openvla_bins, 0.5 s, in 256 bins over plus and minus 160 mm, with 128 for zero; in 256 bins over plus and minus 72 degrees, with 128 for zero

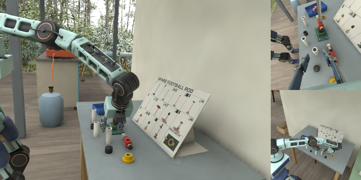R -101 158 861, -25 63 74, 94 -1 33, 56. Base. Camera 453, 7 -97 -23

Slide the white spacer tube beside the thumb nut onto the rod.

126 132 131 128 128 128 103 128 128 128
